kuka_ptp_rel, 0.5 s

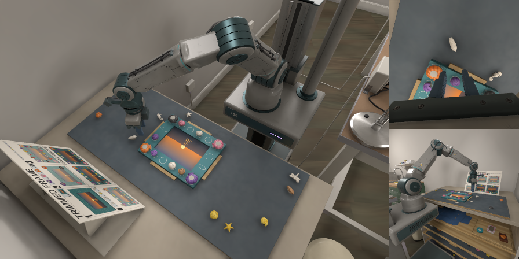R joints 1 40 -47 97 33 58 -2, 503 -291 90, 0 0 -100, -84 -54 0, 30. Torso joints 494. Base. Camera 817 228 864, -45 -37 -82, -59 81 -4

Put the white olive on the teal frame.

PTP_REL {A1 7.36, A2 4.56, A3 5.19, A4 -8.38, A5 -0.65, A6 1.18, A7 -12.44}
